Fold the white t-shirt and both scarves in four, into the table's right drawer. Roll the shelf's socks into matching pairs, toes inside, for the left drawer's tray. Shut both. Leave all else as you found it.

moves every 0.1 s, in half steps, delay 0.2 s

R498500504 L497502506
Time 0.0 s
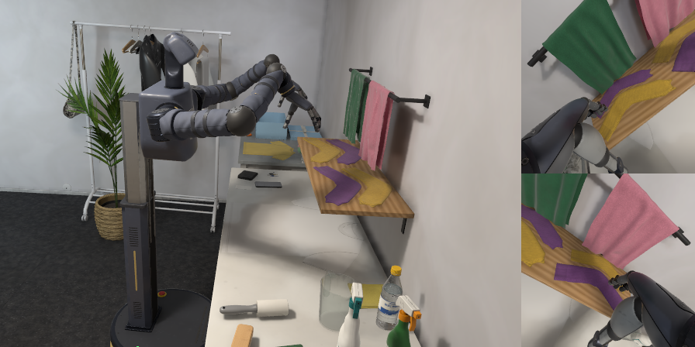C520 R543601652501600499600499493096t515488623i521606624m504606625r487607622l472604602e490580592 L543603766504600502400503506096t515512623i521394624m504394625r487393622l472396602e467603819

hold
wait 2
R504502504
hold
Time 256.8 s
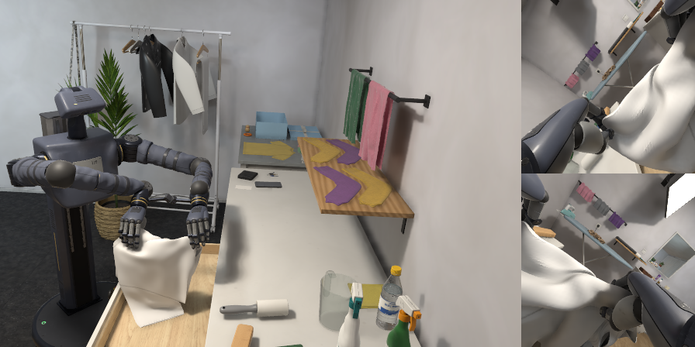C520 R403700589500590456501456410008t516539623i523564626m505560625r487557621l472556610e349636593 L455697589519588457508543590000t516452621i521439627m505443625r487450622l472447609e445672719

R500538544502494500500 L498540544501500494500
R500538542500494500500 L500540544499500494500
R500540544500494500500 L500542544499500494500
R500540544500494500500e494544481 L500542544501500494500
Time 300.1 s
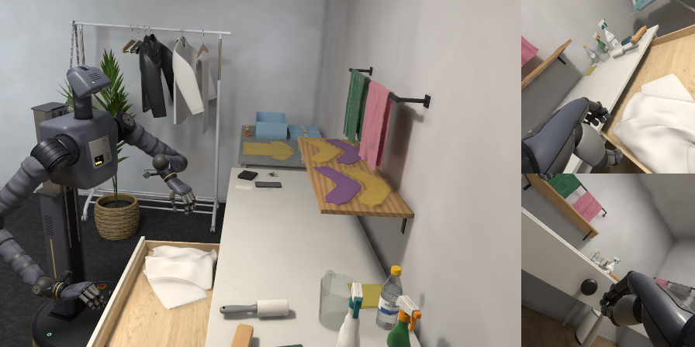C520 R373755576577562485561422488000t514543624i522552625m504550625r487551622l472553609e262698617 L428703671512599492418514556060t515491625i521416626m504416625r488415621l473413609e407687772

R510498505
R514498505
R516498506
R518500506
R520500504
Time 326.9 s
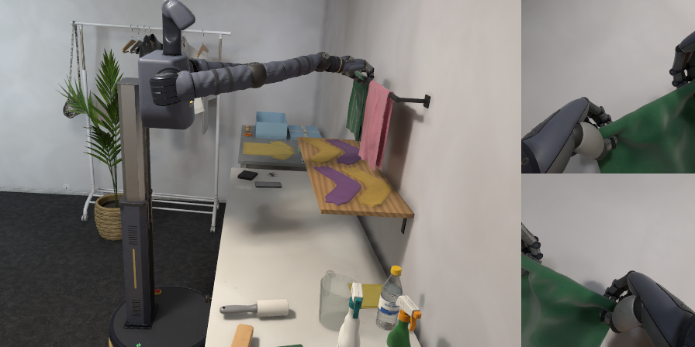C520 R614562718563573526575434501014t515534624i521564625m504563625r487562622l473563609e498557671 L614562763579556476442581500014t515467624i521438625m504439624r487443622l472440609e487576802

Rt501513496
Lt501493499i500505499
hold
Lt501492498m500501500
Li500506499r500501500
Lt501491497m500502499
Li500507498
L506500503t501491498r500501500
L504500502
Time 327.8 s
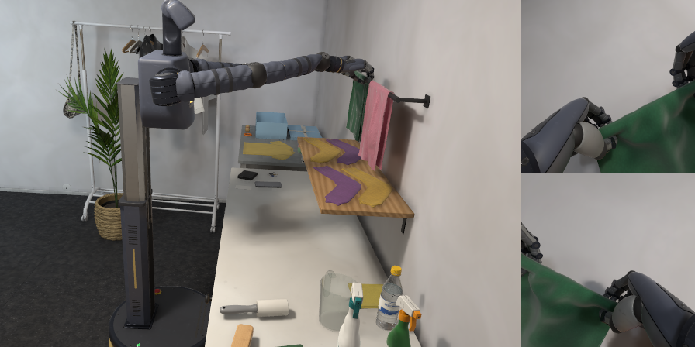C520 R614562718563573526575434501014t515534624i521563626m504563625r487561622l473563609e498557671 L614562763579556476442581500013t515467624i521438626m504439625r487443622l473439609e487576802

L504500502t501490498
Lt501490497
Li499507498
Lt501489497m500501500
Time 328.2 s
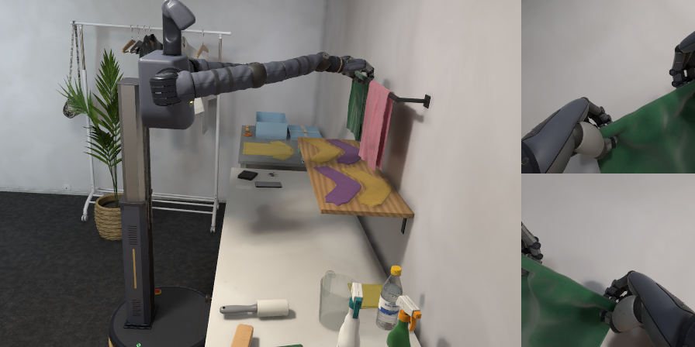C520 R614562718563573526575434501014t515534624i521563626m504563625r487561622l473563609e498557671 L614562763579556476442581500013t515467625i521438626m504440624r487444622l473440609e487576802

hold
L504498504
Ri499491497 L502498504
L500496504
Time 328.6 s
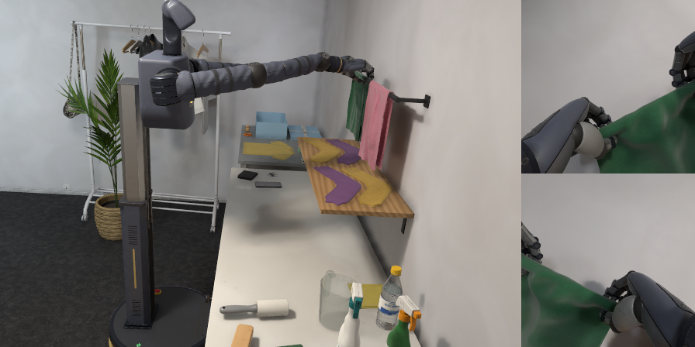C520 R614562718563573526575434501014t515534624i521563626m504562624r487561622l473563609e498557671 L614562763579557476442581500013t515467624i521438626m504440625r487444622l473440609e487576802

L498496504t501488497i500508498r500501500
Lt502486496i500509498m500502500
Rr500497499 Lt502484495i500510497m500502499
Li500511497m500503499r501502499
hold
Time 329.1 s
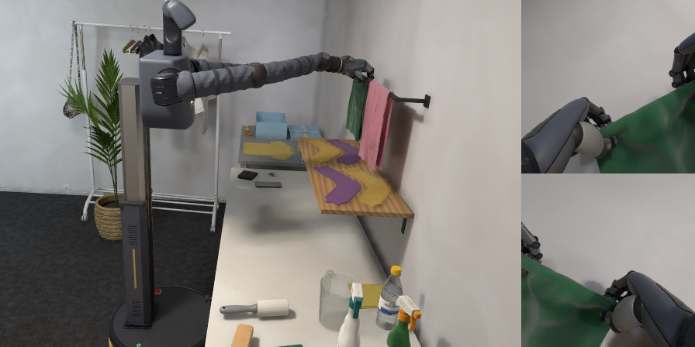C520 R614562718563573526575434500013t514534624i521562625m504561624r488560622l473563609e498557671 L614562763579557476442581500013t515467625i521438626m504440625r487444622l473439609e487577803

Lt502484495
hold
hold
hold
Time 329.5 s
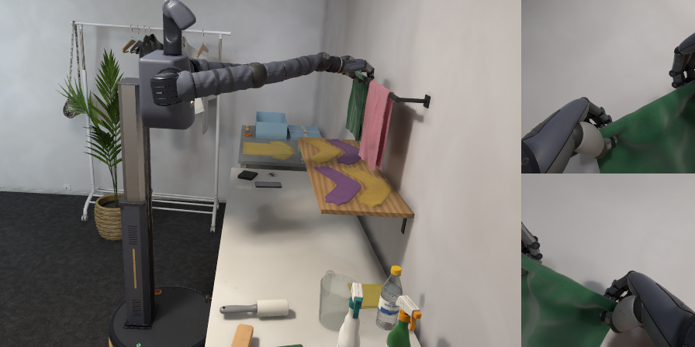C520 R614562718563573526575434500013t514534624i521562625m504561624r487560622l473563609e498557671 L614562763579556476442581500012t515467625i522439626m504440625r488444622l473439609e487577803

R513496511
R515494512 L498496504
R515494512502500500500 L495496506
L495494506
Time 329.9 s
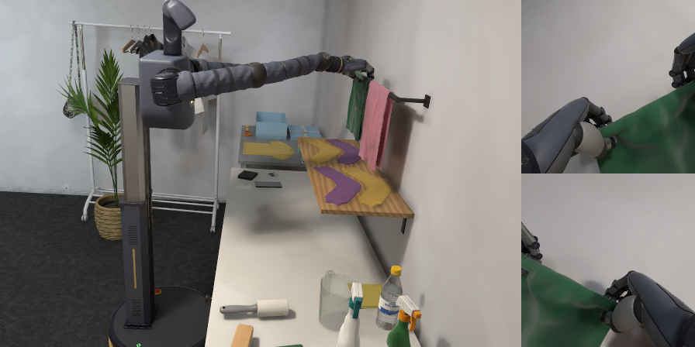C520 R614562718563573526576435500012t514534624i521561625m504561624r487560622l473563609e497557672 L614562763579556476442581500012t515467625i522439626m504440625r488444622l473439609e487577803

R513494511 L495494506r500503499
R509492511502498500500 L493494505t502483495
R505490511506496501500 L491492505
R503488510506496501500 L491492505
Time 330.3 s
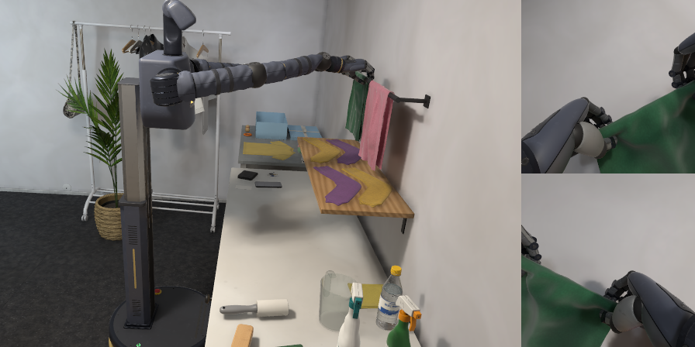C520 R615562718563573527576435500012t514533624i521561625m504561624r487559622l473563609e498557671 L614562763579557476442581500012t515467625i522439626m504440625r487443622l473439609e487577803

R501488510504496500500 L489492505m501504498
R501486512 L487490507i499511496
R499484512502498498500 L485490507
R497484510502498498500 L485488507
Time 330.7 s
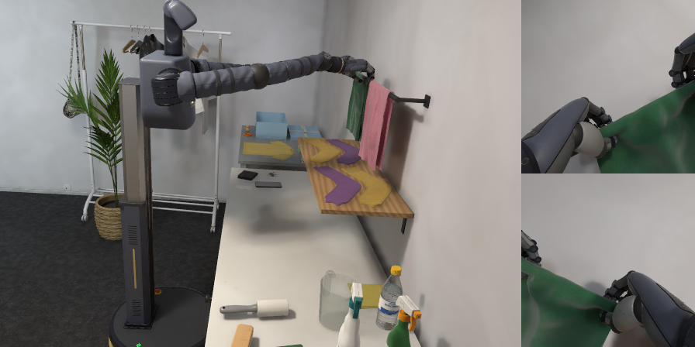C520 R615562718562573531576435500013t514533624i521561625m504560624r487559622l473563609e499557667 L614562763579557476441581500012t515466625i522438626m504440625r487443623l473439609e486577804

R495484510502496498500r500498499e521490424 L483486506
R493482509 L481486506
R493482509502498500500 L479484506
Rt504516495m500499500
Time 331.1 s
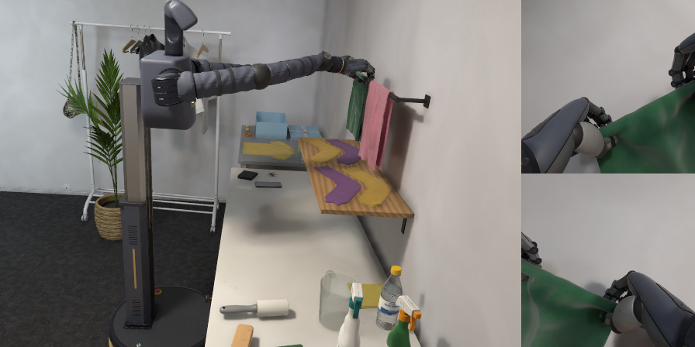C520 R615562718561572533576435500013t513532624i521560625m504560624r487558621l473563609e500556664 L614562763579557476441581500012t515466625i521438626m504440625r487443623l473439609e486577804

R491482509
hold
hold
R495486510t504515496i500495499 L485488507t501485495i499511497m500504499
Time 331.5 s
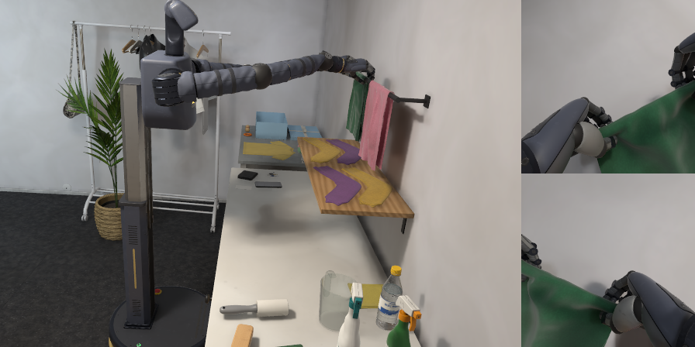C520 R615561718561572533577436500013t512531624i521560625m504559624r487558621l473563609e500556664 L614562763578557476441581500012t515466625i521438626m504440625r487443623l473439609e486577804

R497490510t503512497i500496499m500501501 L489490505t501488496i499510497m500503499
R501494510t503510498i500497500m500502501r501500500 L491492507t501490497i499508498
R505498511500500498500t503509498i500497499 L495496508t501491498m500502499l500501500
R507500511t503508498 L497496506t501492498i500507498
R509502511 L499498506
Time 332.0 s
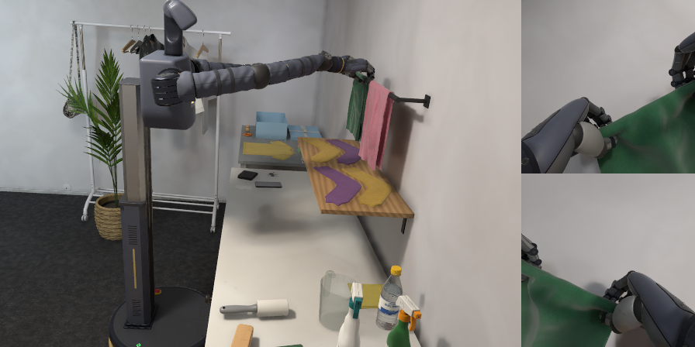C520 R615561718561572533576435500015t513531625i521560625m504561625r488558621l473563609e499557667 L614562763579557476442581500013t515467625i521438626m504440625r487443623l473439609e486577803

R511502511t502507498i500497499r499500500 L501500506t501493498
Rt502506499 Li500506498
Lt500493498
Rt502505499 Lm500501500
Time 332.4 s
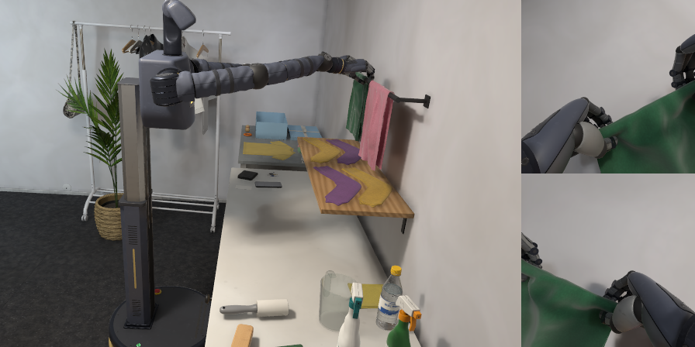C520 R614562718562571534576435500014t513532624i521561625m504561625r488559621l473563609e499557668 L614562763579556476442581500013t515468625i521439626m504440625r487443623l473439609e487577803

Ri500497499
hold
Lt500493499
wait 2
Rt501504499
Lr500504499
R509496511
R509494511
hold
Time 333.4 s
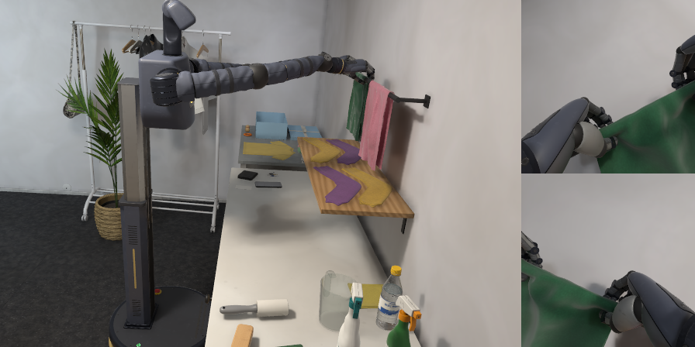C520 R614562718562571533576435500014t514533624i521561625m504561625r487559621l473563609e499557668 L614561763579556476442581500014t515468625i522439626m504440625r487444623l473439609e487577803

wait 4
Rt501504499i500498499 Lt501494498i499505499r501502499
Rt501501500i500499500m500501501r500502500l500502500 Lt500497499i499502499m500499500r501498499l500498500
Rt501499500i500502500m500502501r500505500l500503500 Lt500501499i499499499m500496500r501493499l500497500
Rt501498500i500502500m500503500r500505500l500503500 Lt500502499i500498499r500492499l500495500
Ri500502500m500502500 L501500506t500503499i500498499r500493500l500496500
R511500507t501499500 Lr500497500
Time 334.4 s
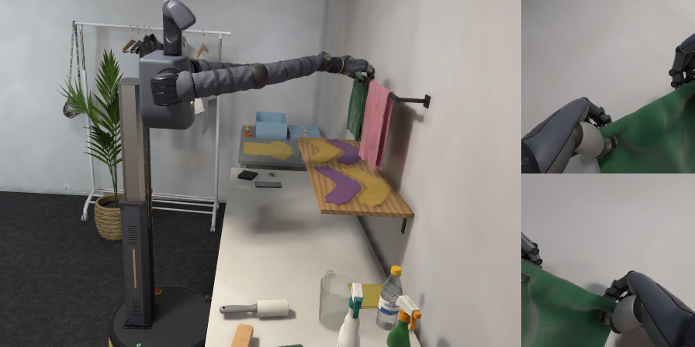C520 R614561719562571534576435500017t514531625i521562625m504562626r487562621l473565609e499557668 L614561763579556476442581500016t515469625i521438626m504438625r488440622l473437609e487577803

hold
Lt501500500
Lt500499500
hold
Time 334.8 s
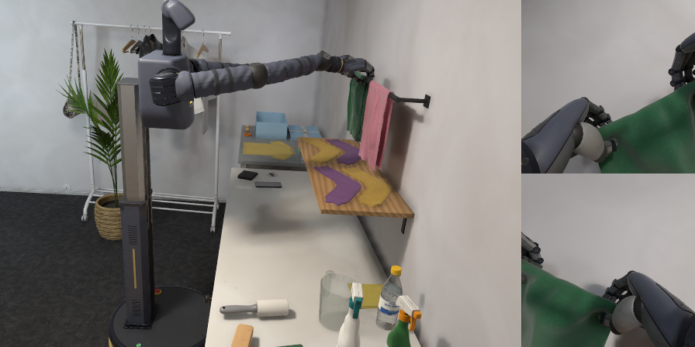C520 R614561719562571533576435500020t515530625i521564625m504564625r487564621l473566609e499557667 L613561763579556476442581500020t515471624i521436625m504437625r488435622l473434609e487577803

hold
R513498509 L504500504
R511498509 L504500504
R511496509 L502500504
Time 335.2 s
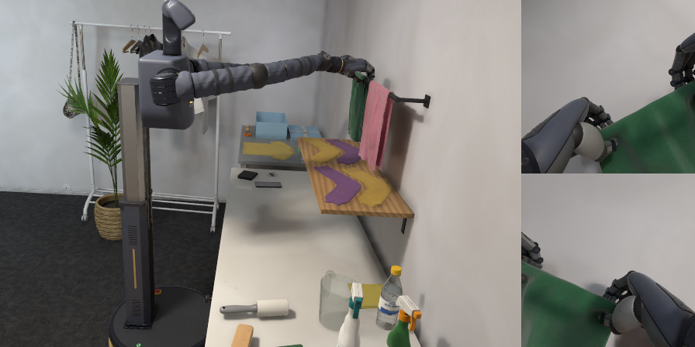C520 R614561719562571533576435500020t515529625i521564625m504564625r487564621l473566609e499557667 L613561763579556476442581500019t515470624i521436625m504437625r488436622l473434609e487577803

R511496507
R509496509 L499500506
R509496509 L499498506
R509496509 L499498506
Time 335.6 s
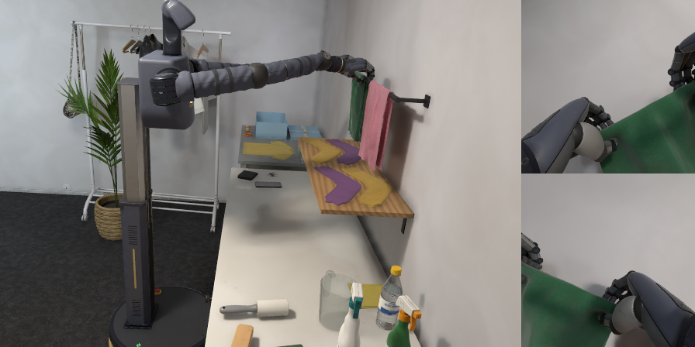C520 R613560719562571533576435500020t515529625i521564625m504564625r487564621l473566609e499556666 L613561763579557476442581500019t515470624i521436625m504437625r488436622l473434609e486577803

R509496509
R509498507t500501500 L502500504
R509498507 L500500504
R507496507 L500500504
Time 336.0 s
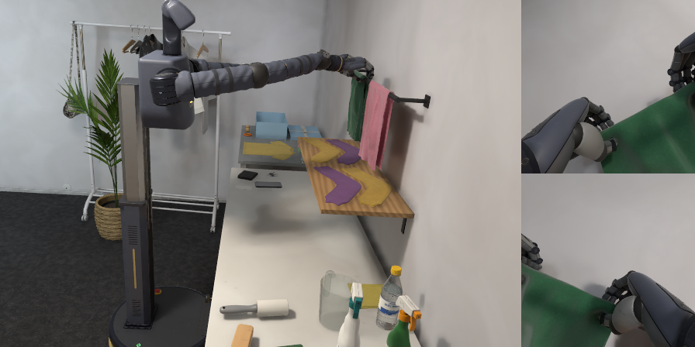C520 R613560719562571533576435500020t515529625i521564625m504564625r487564621l473566609e500556665 L612560763579556476442581500020t515470624i521436625m504436626r488436622l473434609e486577804

L499500506
R507496509 L499500506
hold
hold
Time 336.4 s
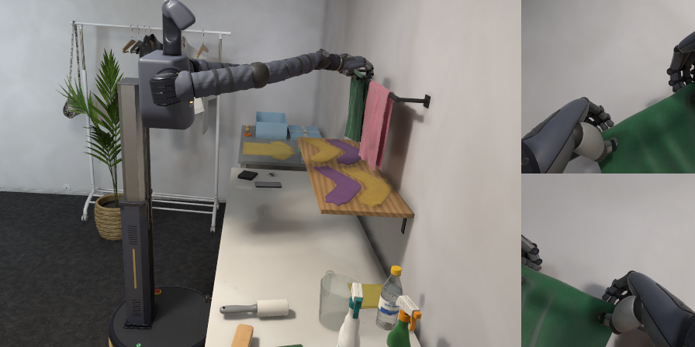C520 R612559719562571533576435500019t515530625i521564625m504564625r487564621l473566609e500556664 L611560763579556476442581500019t515470624i521436625m504436626r488436622l473434609e485577805

L504502502
hold
hold
R509500507
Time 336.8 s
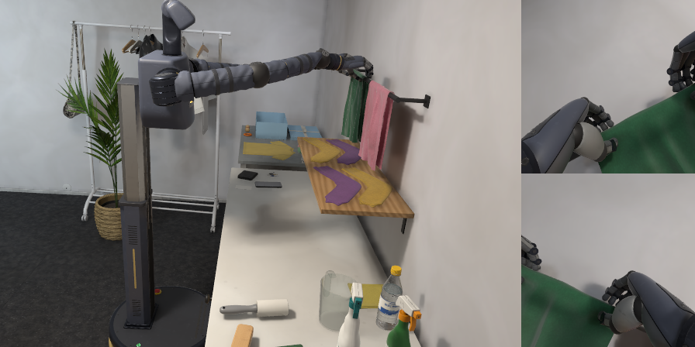C520 R612559719562571533576435500019t515530625i521564625m504564625r487564621l473566609e500555664 L611559763579556476442581500019t515470624i521436625m504436626r488436622l473434609e485578805

hold
hold
hold
hold
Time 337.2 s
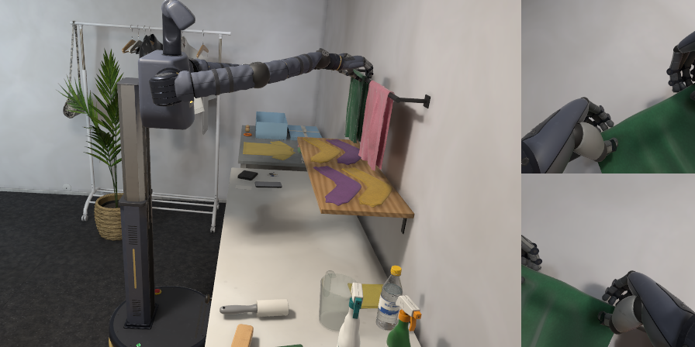C520 R612559719562571533576435500019t515530625i521564625m504564625r487564622l473566609e500555663 L611559763579556476442581500019t515470624i521436625m504436626r488436622l473434609e485578805

hold
hold
hold
hold
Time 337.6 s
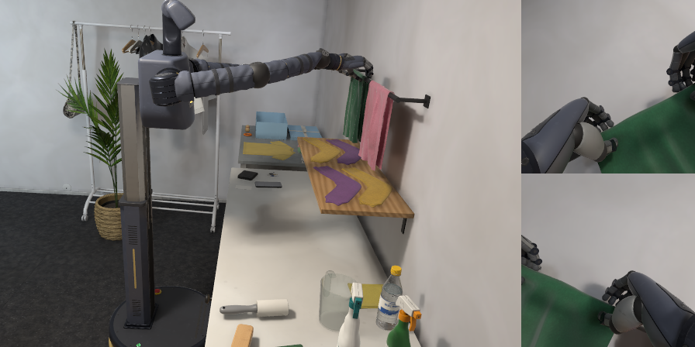C520 R612559719562571533576435500019t515530625i521564625m504564625r487564622l473566609e500555663 L611559763579556476442581500019t515470624i521436625m504436626r488436622l473434609e485578805

hold
hold
hold
R513504507t500498500i500502500m500502500r500502500l499502500 L508504505t500502500i500498500m500498499r500498500l500498500
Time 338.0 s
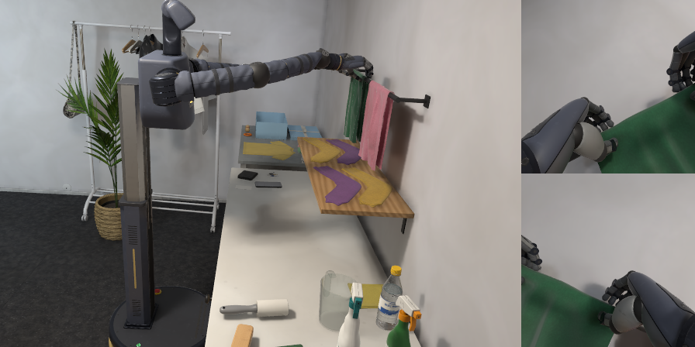C520 R612559719562571533576435500019t515530625i521564625m504564625r487564622l473566609e500555663 L611559763579556476442581500019t515470624i521436625m504436626r488436622l473434609e485578805

R515506508 L512506505
R517508510 L512508505m500498500
R517508510l500501500 L512508505
hold
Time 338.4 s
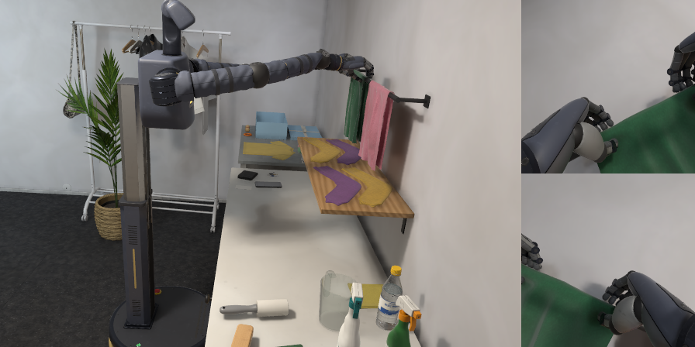C520 R613559719562571533576435500023t515528625i521566625m504566625r487566622l472568609e500556665 L612560763579556476442581500023t515472624i521434625m504434625r488434622l473432609e486577804

hold
hold
Rt500506500i500495500m500495500r500495500l500495500 Lt500495500i500504500m500505500r500505500l500505500
hold
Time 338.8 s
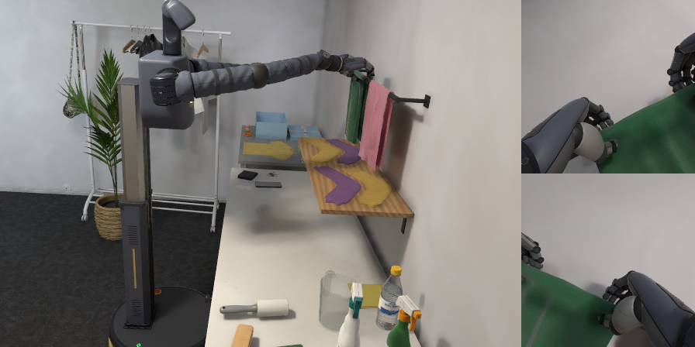C520 R613560719562571533576435500023t515528625i521566625m504566625r487566622l473568609e500556665 L612560763579556476442581500023t515472624i521434625m504434625r487434622l473432609e486577804

Rt500506500i500495500m500495500r500495500l500495500 Li500504500m500505500r500505500l500505500
Ri500494499m500494499r501494500l500495500 Lt500495500i500504500m500505500r500506500l500505500
Rt500503499i500493499m500493499r501494499l500495500 Li500504500m500506500l500505500
Rm500493499r501493499l500495500 Lt501493499i500505500m500507499r500507499l500505500
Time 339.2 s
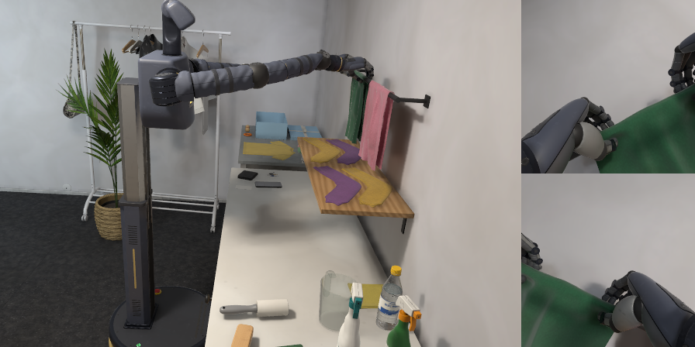C520 R613560719562571533576435500018t515529626i521562626m504563626r487563622l472562609e500556665 L612560763579556476442581500018t514470625i521438625m504438626r487438622l473438609e486577804

Ri500493500m500498499r500498499l500498500 Lt501497499i500506500m500508499r500508499l500506500
Rt500510498i499496499m500497498r500497499 Li500506500m500503499r501503499l500506500
Rt501515497i499494498m500496498r500496498l500498500 Li500508499m500502498l500507499
Rt501519495i499492496m500494497 Lr501502498l500507499
